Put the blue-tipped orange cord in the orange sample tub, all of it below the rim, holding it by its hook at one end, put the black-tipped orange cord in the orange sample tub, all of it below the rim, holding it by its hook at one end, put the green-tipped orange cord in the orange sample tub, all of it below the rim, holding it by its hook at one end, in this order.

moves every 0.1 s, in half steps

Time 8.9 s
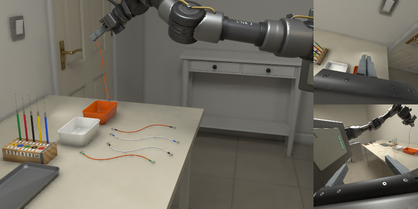C519 R633562633448507415415495552110e723593689 L441553588424562519525501597003e521530525

L471504498
hold
hold
L502500501
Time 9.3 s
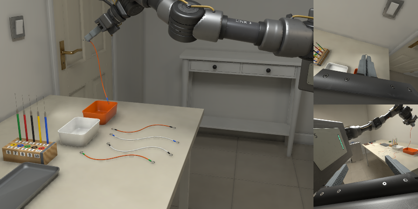C519 R633562633448507415415495552110e723593689 L436553587423562515520501598003e521530527

hold
hold
hold
hold
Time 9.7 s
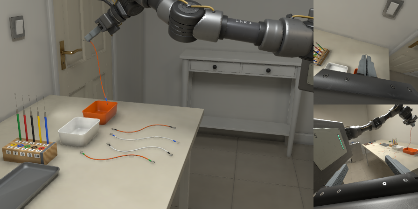C519 R633562633448507415415495552110e723593689 L436554588423562515520501598003e521530527

hold
hold
hold
hold
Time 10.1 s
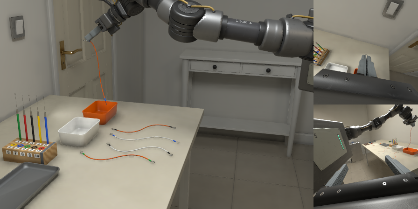C519 R633562633448507415415495552110e723593689 L436553588423562515520501598003e521530527

hold
hold
hold
hold
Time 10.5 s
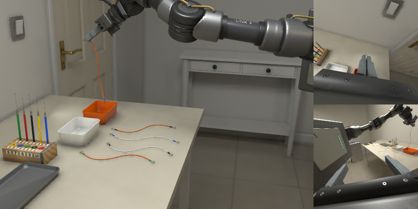C519 R633562633448507415415495552110e723593689 L436553588423562515520501598003e521530527

hold
hold
hold
hold
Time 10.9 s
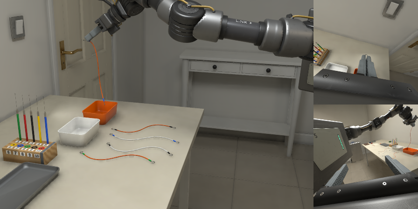C519 R633562633448507415415495552110e723593689 L436554588423562515520501598003e521530527

hold
hold
hold
hold
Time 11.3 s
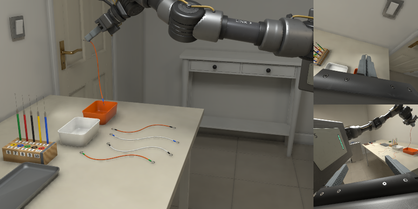C519 R633562633448507415415495552110e723593689 L436553588423562515520501598003e521530527

hold
hold
hold
hold
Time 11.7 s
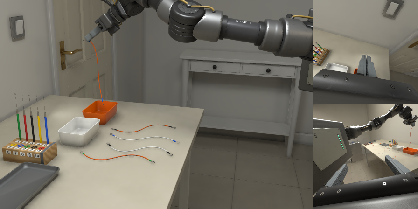C519 R633562633448507415415495552110e723593689 L436553588423562515520501598003e521530527

hold
hold
hold
hold
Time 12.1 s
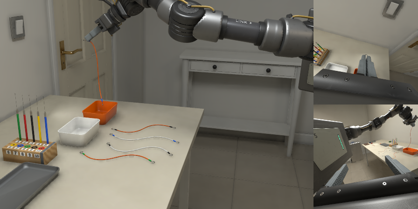C519 R633562633448507415415495552110e723593689 L436553588423562515520501598003e521530527

hold
hold
L500514500
L498530499
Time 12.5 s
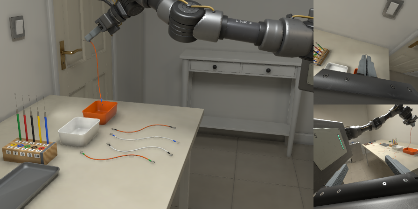C519 R633562633448507415415495552110e723593689 L436554588423562516520501598003e521530527

L493556496499498497500
L489574496500498496500
L486594497498500495500
L486604497498500495500
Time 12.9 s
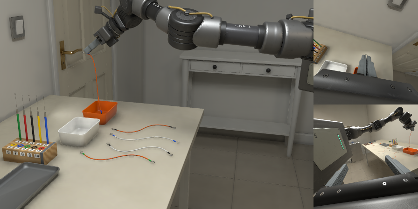C519 R633562633448507415415495552110e723593689 L434568587424564515519500598003e521537526

L486608497498500495500
L488608498501500494500
L495610497501500494500
L502610497500500496500
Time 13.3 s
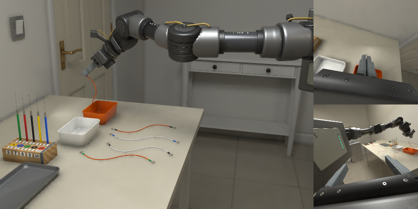C519 R633562633448507415415495552110e723593689 L432589587427567514519500598003e521547527

L514608496498502495500
L523608497498502495500
L526602499498500495500
L526600499498500495500
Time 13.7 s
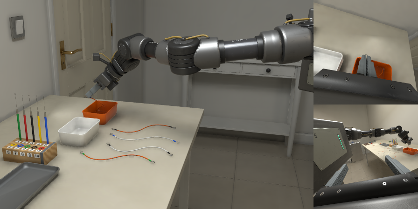C519 R633562633448507415415495552110e723593689 L434608586429569514520500598003e521557525

L521592500500500496500
L512582500500500496500
L504562500
L502540501
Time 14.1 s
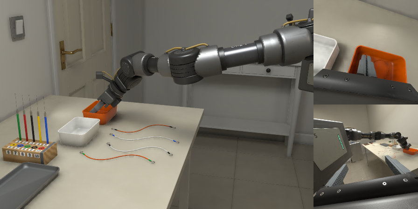C519 R633562633448507415415495552110e723593689 L438626586432572514519500598003e523564527

L503522499
hold
hold
hold
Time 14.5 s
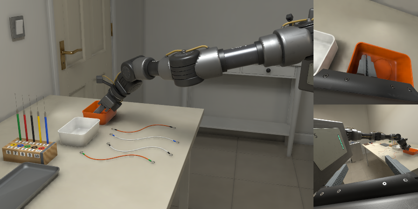C519 R633562633448507415415495552110e723593689 L438629586432572514519500598003e523566527

L500498500500500500513
hold
hold
L500500500
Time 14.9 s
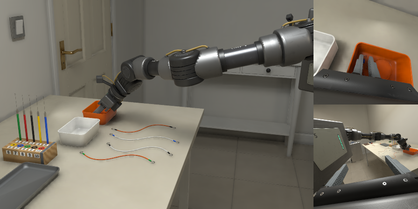C519 R633562633448507415415495552110e723593689 L438629586432572514519500598016e523565527

hold
hold
L500480500500504500500
L502456501500508500500
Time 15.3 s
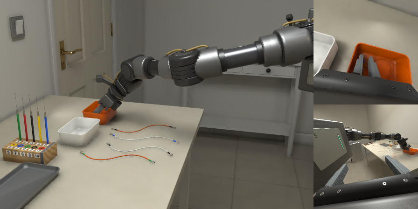C519 R633562633448507415415495552110e723593689 L438628586432572514520500598016e523565527

L507424495500514500500
L517410486502520501510
L541420463501526503500
L567452441501530503519
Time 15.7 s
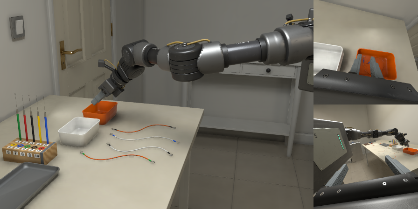C519 R633562633448507415415495552110e723593689 L443612582434571524534500594033e522558515

L586484424499530502500
L592502421502530501509
L589516426502530501500
L580526435502528501500
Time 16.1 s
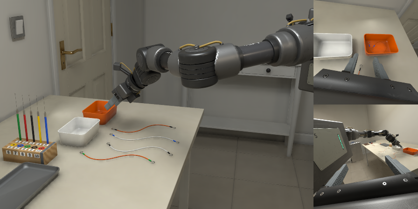C519 R633562633448507415415495552110e723593689 L460612568438570537552500585045e527555487

L550536459500518500500
L518540485
L499530502
L496516503
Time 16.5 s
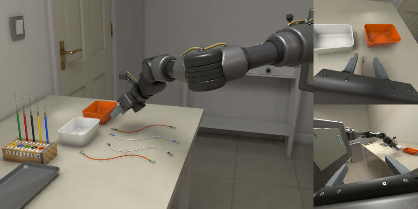C519 R633562633448507415415495552110e723593689 L464619565441570540557500582045e530556480

hold
hold
L501498498
hold
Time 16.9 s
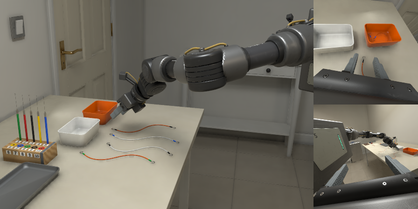C519 R633562632448507415415495552110e723593689 L464619564441570540556500583045e530556480

hold
hold
hold
hold
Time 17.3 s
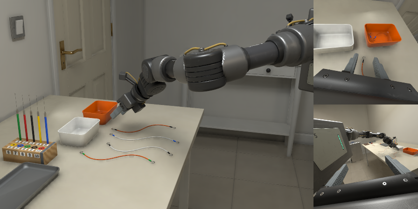C519 R633562633448507415415495552110e723593689 L464619564441570540556500583045e530556480

hold
hold
hold
hold
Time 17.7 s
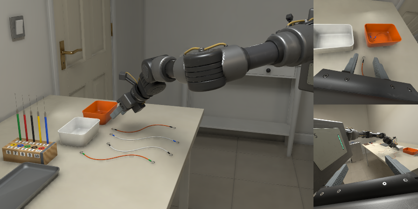C519 R633562633448507415415495552110e723593689 L464619564441570540556500583045e530556480

L496512503500500500488
L491526504
L487542507
L486552508
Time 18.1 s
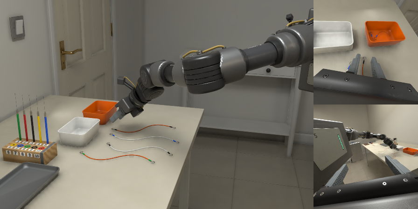C519 R633562633448507415415495552110e723593689 L463623565441570540556500583033e530558481

L490552506
L495542504e498512512
L500528500
L500516500502500501500
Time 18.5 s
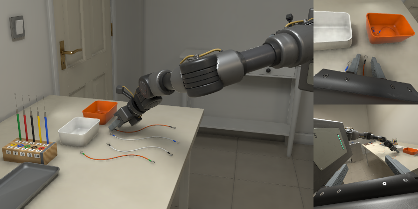C519 R633562633448507415415495552110e723593689 L461632566441570540557500582033e529561484

hold
hold
L500502500
L500502500501500498468
hold
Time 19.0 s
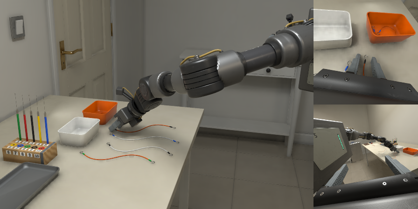C519 R633562633448507415415495552110e723593689 L461632566441569541556499583031e529561484

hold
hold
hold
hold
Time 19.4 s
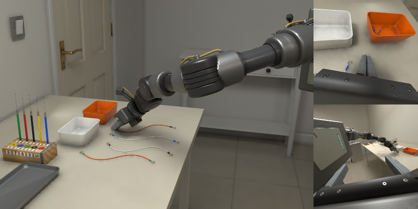C519 R633562633448507415415495552110e723593689 L461633566441569541556499583003e529561484

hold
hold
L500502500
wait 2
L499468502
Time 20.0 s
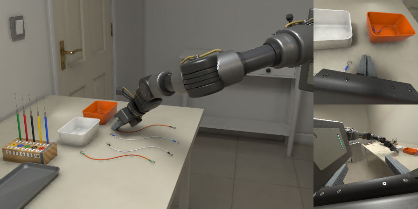C519 R633562633448507415415495552110e723593689 L461632566441570541557499582003e529561484

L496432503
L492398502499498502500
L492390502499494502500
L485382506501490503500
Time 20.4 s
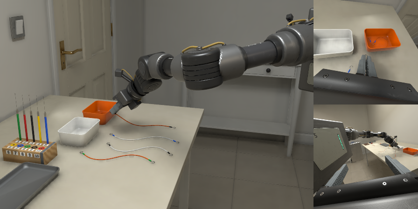C519 R633562633448507415415495552110e723593689 L460614566439569540555500584004e529556483

L480380507501488503500
L477378508501488503500
L475380509501486503500
L472388509501486503500
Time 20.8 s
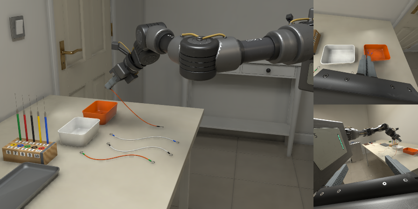C519 R633562633448507415415495552110e723593689 L455590568435567535548500588003e527549486

L470398508501486503500
L468414512501486503500
L466430511500486504500e486468545
L462436518500486504500
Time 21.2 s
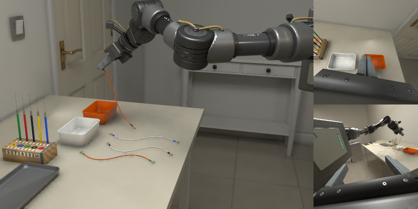C519 R633562633448507415415495552110e723593689 L449574570431566529539500592003e524543495

L458434522500486504500
L451428530501488503500
L448424535501488503500
L450424541502486505500
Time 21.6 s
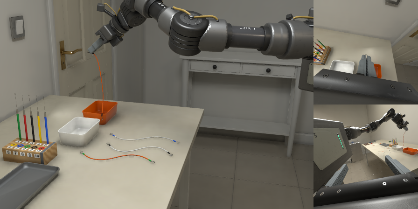C519 R633562633448507415415495552110e723593688 L441562575428565525533500594003e521536508

L457432545502486505500
L470448545502486505500
L484468544500486504500
L501490539500488504500
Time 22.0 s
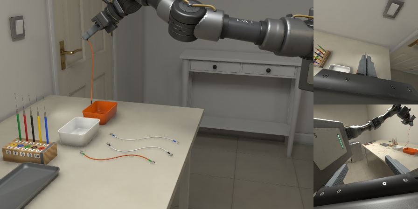C519 R633562633448507415415495552110e723593688 L434551584424562517523501597003e521529523

L511504534501492503500
L512508520
hold
hold
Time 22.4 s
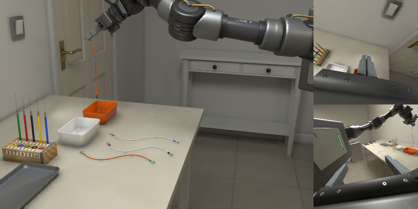C519 R633562633448507415415495552110e723593688 L436552588423562516520501598003e521529528

hold
hold
hold
hold
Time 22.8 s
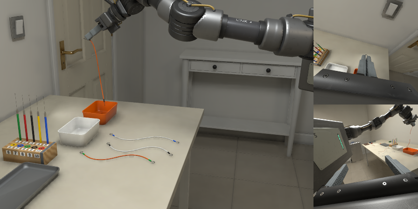C519 R633562633448507415415495552110e723593688 L436552588423562516520501598003e521529528

hold
hold
hold
hold
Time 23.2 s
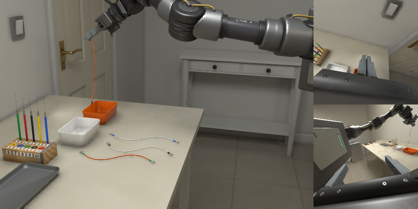C519 R633562633448507415415495552110e723593688 L436552588423562516520501598003e521529528

hold
hold
hold
hold
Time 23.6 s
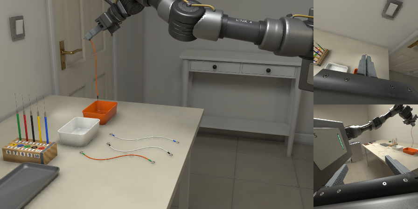C519 R633562633448507415415495552110e723593688 L436552588423562516520501598003e521529528

hold
hold
hold
hold
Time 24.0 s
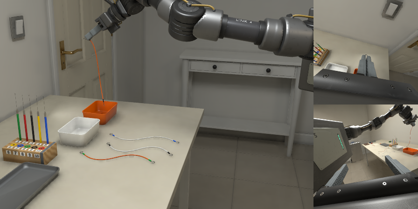C519 R633562633448507415415495552110e723593688 L436552588423562516520501598003e521529528

hold
hold
hold
hold
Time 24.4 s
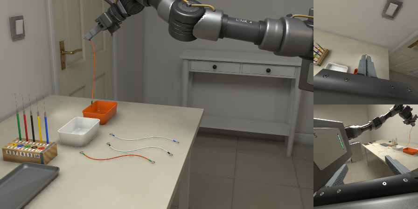C519 R633562633448507415415495552110e723593688 L436552588423562516520501598003e521529528

hold
hold
hold
hold
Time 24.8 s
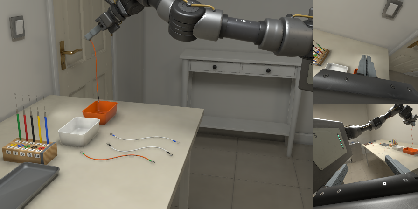C519 R633562633448507415415495552110e723593688 L436552588423562516520501598003e521529528

hold
hold
hold
hold
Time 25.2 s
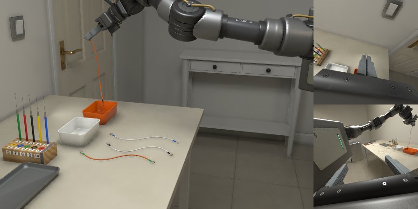C519 R633562633448507415415495552110e723593688 L436552588423562516520501598003e521529528

hold
hold
hold
hold
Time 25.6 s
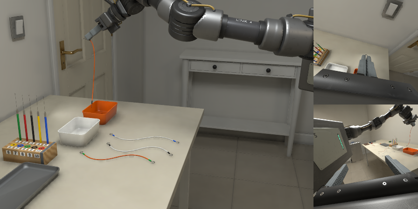C519 R633562633448507415415495552110e723593688 L436552588423562516520501598003e521529528

hold
hold
hold
hold
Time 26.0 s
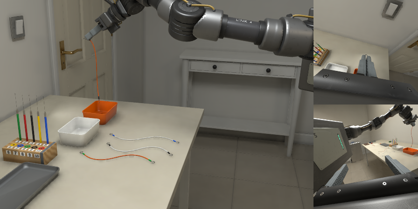C519 R633562633448507415415495552110e723593688 L436552588423562516520501598003e521529528

hold
hold
hold
hold
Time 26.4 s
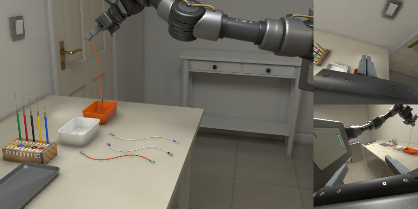C519 R633562633448507415415495552110e723593688 L436552588423562516520501598003e521529528

hold
hold
hold
hold
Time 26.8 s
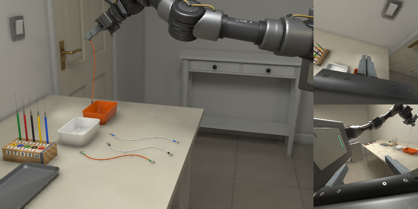C519 R633562633448507415415495552110e723593688 L436552588423562516520501598003e521529528

hold
hold
hold
hold
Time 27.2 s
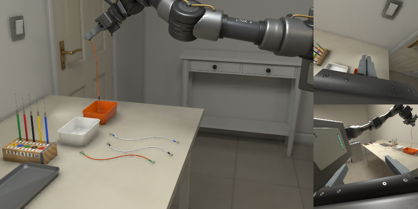C519 R633562633448507415415495552110e723593688 L436552588423562516520501598003e521529528

hold
hold
hold
hold
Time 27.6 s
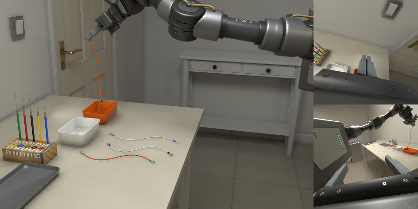C519 R633562633448507415415495552110e723593688 L436552588423562516520501598003e521529528

hold
hold
hold
hold
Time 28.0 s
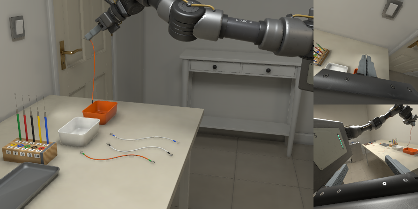C519 R633562633448507415415495552110e723593688 L436552588423562516520501598003e521529528

hold
hold
hold
hold
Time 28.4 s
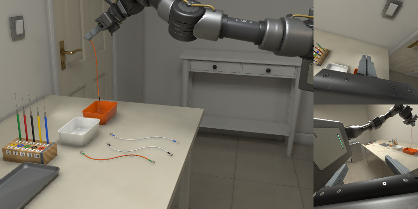C519 R633562633448507415415495552110e723593688 L436552588423562516520501598003e521529528

hold
hold
hold
hold
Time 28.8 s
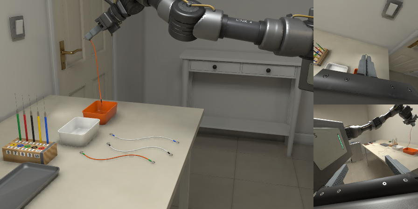C519 R633562633448507415415495552110e723593688 L436552588423562516520501598003e521529528

hold
hold
hold
hold
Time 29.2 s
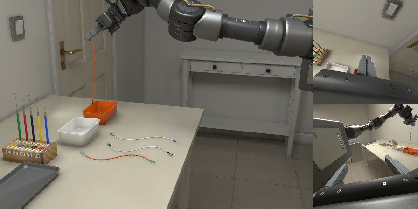C519 R633562633448507415415495552110e723593688 L436552588423562516520501598003e521529528

hold
hold
hold
hold
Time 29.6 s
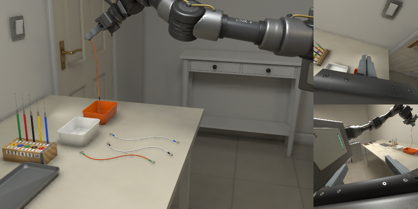C519 R633562633448507415415495552110e723593688 L436552588423562516520501598003e521529528

hold
hold
hold
hold
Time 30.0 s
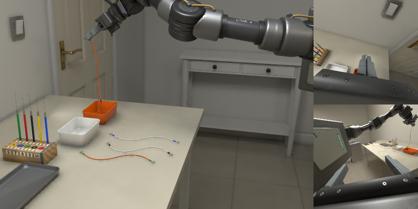C519 R633562633448507415415495552110e723593688 L436552588423562516520501598003e521529528

hold
hold
hold
hold
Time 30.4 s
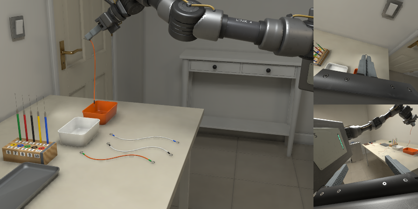C519 R633562633448507415415495552110e723593688 L436552588423562516520501598003e521529528

hold
hold
hold
hold
